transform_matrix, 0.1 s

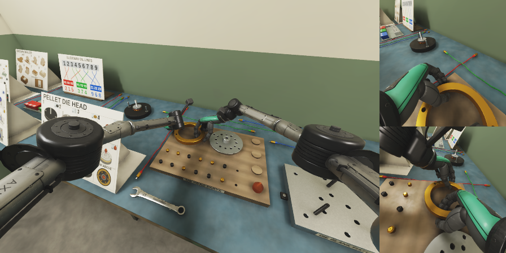R 606 -106 41, -31 32 -90, 72 70 0, 30, tips 15 24 124, 23 69 126, 6 69 126, -10 40 66, -22 39 59. L 705 -2 40, 38 -37 -85, -71 -71 -1, 31, tips 15 -24 124, 23 -69 126, 7 -70 125, -10 -40 66, -22 -39 59. Base. Head -5 36. Camera 107 -8 519, 77 -7 -63, -8 -100 0
right matrix: -0.626 0.715 -0.311 0.606 0.642 0.699 0.316 -0.106 0.443 -0.002 -0.897 0.041; gripper: 0.030; thumb: 0.015 0.024 0.124; index: 0.023 0.069 0.126; middle: 0.006 0.069 0.126; ring: -0.010 0.040 0.066; little: -0.022 0.039 0.059
left matrix: 0.594 -0.707 0.383 0.705 -0.602 -0.707 -0.371 -0.002 0.534 -0.010 -0.846 0.040; gripper: 0.031; thumb: 0.015 -0.024 0.124; index: 0.023 -0.069 0.126; middle: 0.007 -0.070 0.125; ring: -0.010 -0.040 0.066; little: -0.022 -0.039 0.059
base: 0.000 0.000 0.000
head: -0.083 0.633

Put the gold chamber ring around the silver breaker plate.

right matrix: -0.625 0.715 -0.311 0.607 0.642 0.699 0.316 -0.106 0.443 -0.003 -0.896 0.040; index: 0.023 0.070 0.126; ring: -0.010 0.041 0.065
left matrix: 0.596 -0.708 0.378 0.703 -0.602 -0.706 -0.372 -0.003 0.531 -0.006 -0.847 0.034; gripper: 0.032; middle: 0.007 -0.073 0.127; ring: -0.010 -0.041 0.065; little: -0.021 -0.039 0.059
head: -0.080 0.633
